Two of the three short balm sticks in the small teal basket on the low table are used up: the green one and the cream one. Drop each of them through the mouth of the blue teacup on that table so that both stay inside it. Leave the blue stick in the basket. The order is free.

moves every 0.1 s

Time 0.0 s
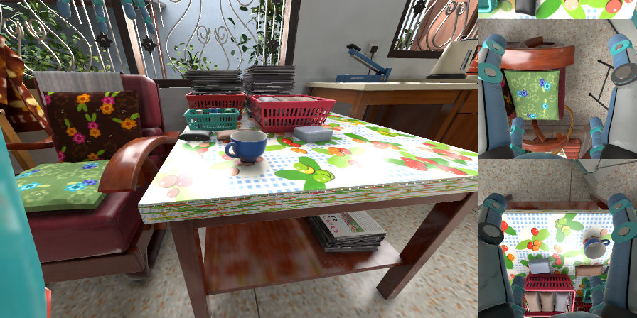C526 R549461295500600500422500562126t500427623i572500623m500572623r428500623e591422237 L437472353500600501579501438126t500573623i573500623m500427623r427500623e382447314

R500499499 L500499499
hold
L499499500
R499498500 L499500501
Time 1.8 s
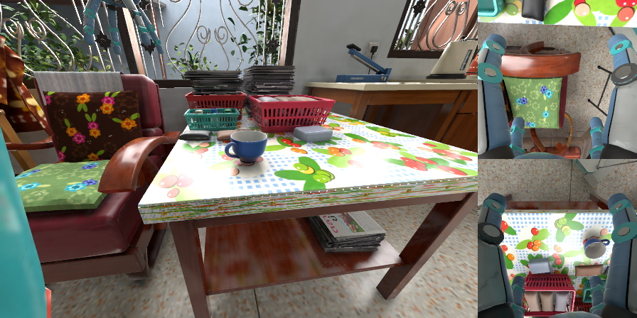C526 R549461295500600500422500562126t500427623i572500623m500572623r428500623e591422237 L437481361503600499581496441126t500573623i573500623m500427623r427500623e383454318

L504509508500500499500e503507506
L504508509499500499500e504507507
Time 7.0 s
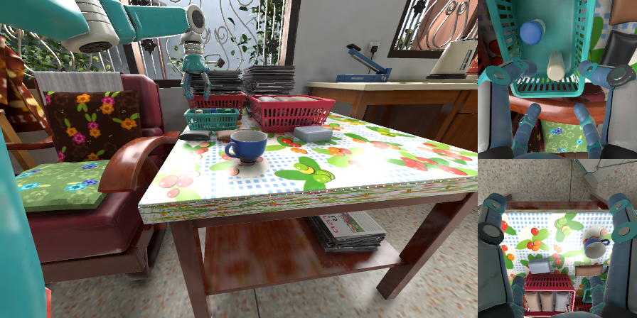C526 R549461295500600500422500562126t500427623i572500623m500572623r428500623e591422237 L462511406500600500578500438063t500539623i538500623m500462623r462500623e424473347

L501502502
L500500501
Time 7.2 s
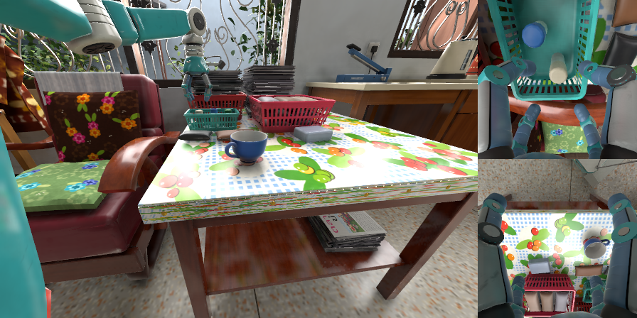C526 R549461295500600500422500562126t500427623i572500623m500572623r428500623e591422237 L463512407500600500578500438064t500539623i539500623m500461623r461500623e425474347

hold
hold
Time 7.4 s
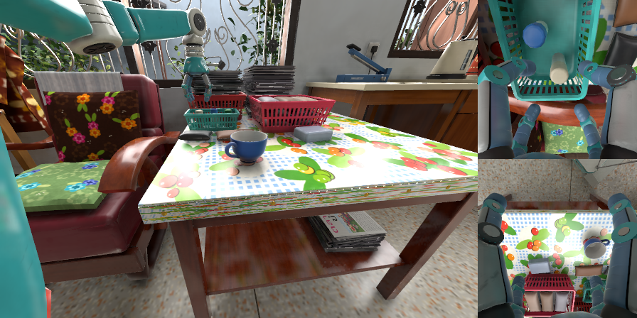C526 R549461295500600500422500562126t500427623i572500623m500572623r428500623e591422237 L463512407500600500578500438064t500539623i539500623m500461623r461500623e425474347

L497505498t500496500i496500500m500504500r504500500
L495512497t500488500i488500500m500512500r512500500
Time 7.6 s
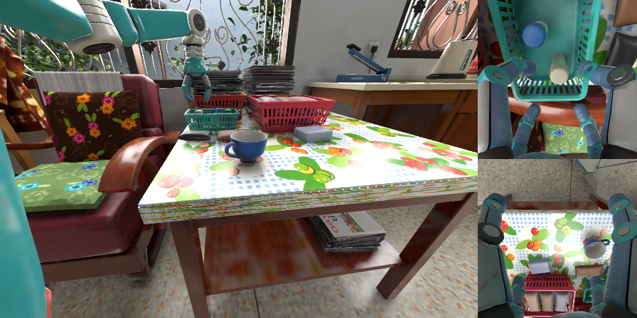C526 R549461295500600500422500562126t500427623i572500623m500572623r428500623e591422237 L462513407500600500578501438063t500538623i538500623m500462623r462500623e424474347

L495517497t500491500i491500500m500509500r509500500
L497519498t500491498i487500497m500513497r513500497
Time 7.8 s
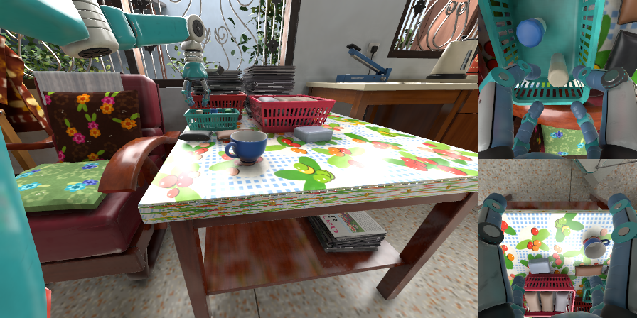C526 R549461295500600500422500562126t500427623i572500623m500572623r428500623e591422237 L461516407500600500578501438051t500531623i533500623m500467623r467500623e423476346

L499518499t500497500i497500500m500503500r503500500
L499514499t500492498i490500497m500510497r510500497
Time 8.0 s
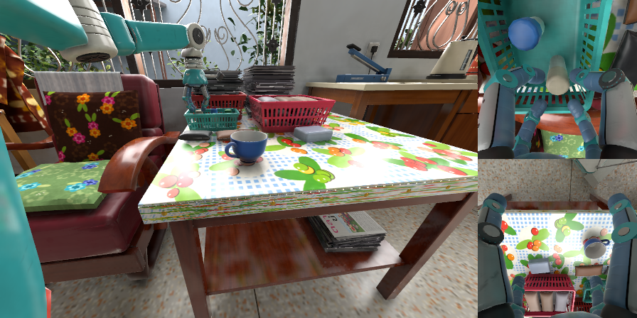C526 R549461295500600500422500562126t500427623i572500623m500572623r428500623e591422237 L461521407500600500578500438039t500527622i526500622m500474622r474500622e422478346

L499510499t500482493i477500490m500523490r523500490
L499506499t500497499i496500499m500504499r504500499
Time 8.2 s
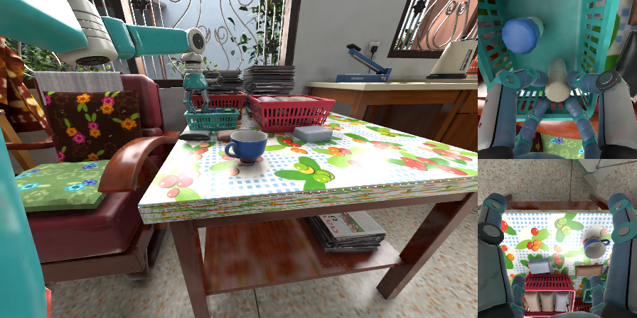C526 R549461295500600500422500562126t500427623i572500623m500572623r428500623e591422237 L461524406500600500578500438024t500519621i519500620m500481620r481500620e422479346

L500502499t500508503i508500504m500491504r492500504
Lt500510504i511500505m500488505r489500505
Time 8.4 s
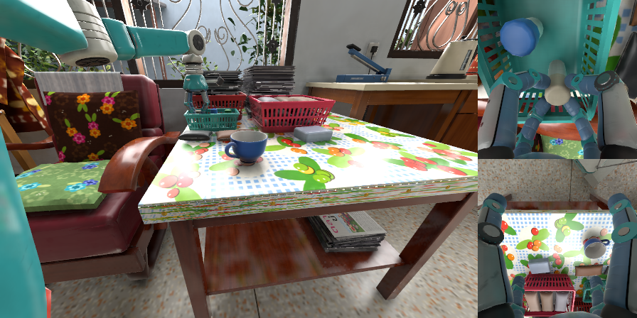C526 R549461295500600500422500562126t500427623i572500623m500572623r428500623e591422237 L461525406500600500578500438029t500522622i521500621m500480621r480500621e422480346

Lt500506502i508500503m500492503r492500503
Lt500501500i503500500m500498500r497500500
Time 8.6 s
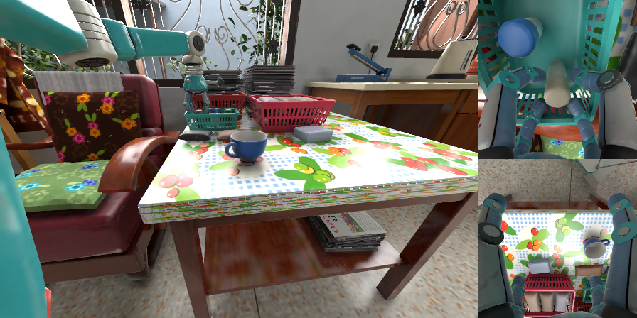C526 R549461295500600500422500562126t500427623i572500623m500572623r428500623e591422237 L461525406500600500578500438041t500527624i527500624m500473624r473500624e422480346

Lt500494499i494500499m500505499r506500499
L499498500m500506500
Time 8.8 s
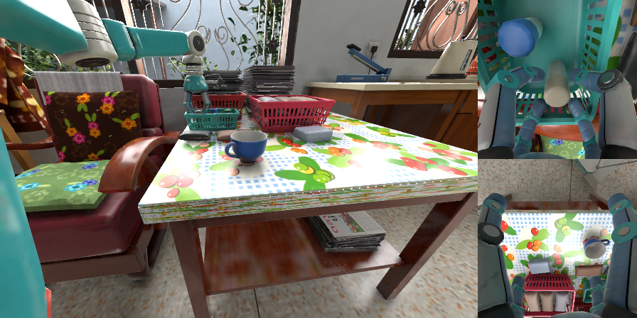C526 R549461295500600500422500562126t500427623i572500623m500572623r428500623e591422237 L461525406500600500578500438039t500526623i527500623m500474623r474500623e422480346

Lt500495500m500505500r505500500
Lt500496500i495500500m500505500r505500500
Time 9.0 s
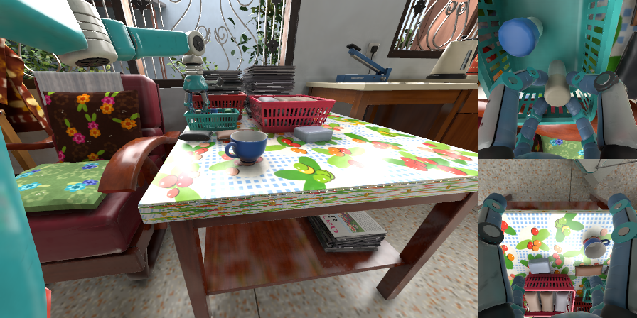C526 R549461295500600500422500562126t500427623i572500623m500572623r428500623e591422237 L461525406500600500578500438031t500522623i522500623m500477623r478500623e422480346

Lt500496500i496500500m500505500r504500500
Lt500495500i496500500m500505500r505500500
